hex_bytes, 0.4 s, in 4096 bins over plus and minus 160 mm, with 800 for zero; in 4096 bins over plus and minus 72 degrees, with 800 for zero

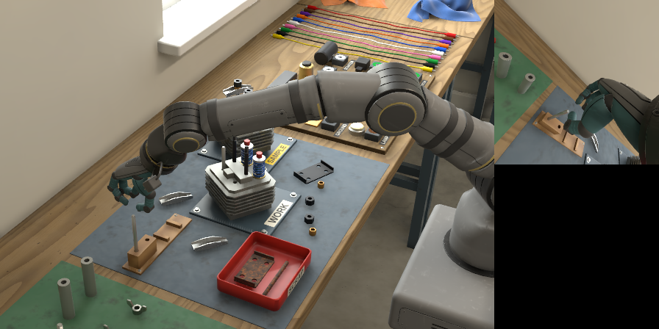R -182 757 1003, 0 100 0, -86 0 51, 10, tips 15 24 91, 15 55 91, 5 36 62. Base. Camera 887, 1 55 83, 100 -2 0

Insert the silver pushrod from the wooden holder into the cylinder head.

7F4823916800800800E08800800800800800800800800800800800800
